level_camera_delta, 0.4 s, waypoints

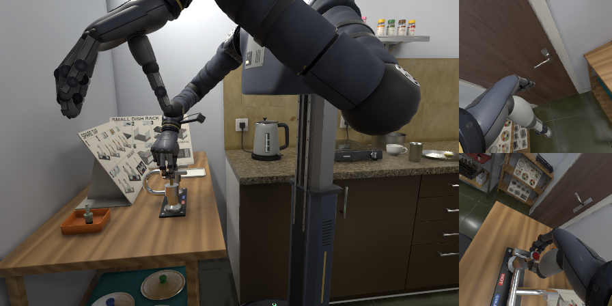R -195 258 862, 1 100 -1, -15 -1 -99, 18, tips 15 29 124, 24 62 125, 5 62 125, -10 43 56, -22 41 51. L -146 16 375, 0 100 0, 94 0 35, 96, tips 15 12 123, 21 -106 124, 4 -106 125, -13 -107 122, -28 -104 102. Base. Camera 392, 0 22 98, 100 1 0

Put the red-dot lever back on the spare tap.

R500516500500500500485t501513497i499495499m500493497r500500500l501499500 L501500500 B500500500
